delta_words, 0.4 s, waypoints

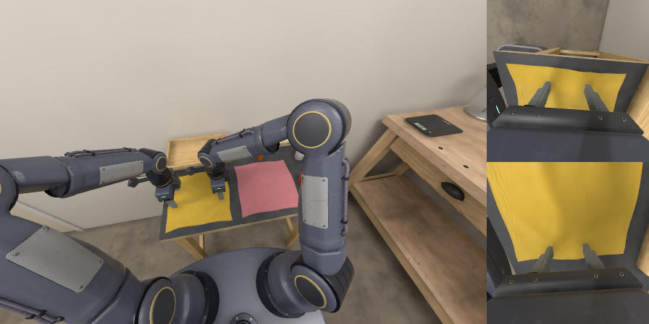R -94 589 341, 1 100 0, -18 0 98, 58. L -272 588 309, 0 100 0, -18 0 98, 67. Base. Head -10 50. Camera 618, 0 77 64, 100 0 0

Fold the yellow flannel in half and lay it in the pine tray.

R down 3 open 28 L right 1 down 4 tipaway 0 open 20 B500500500 E501500
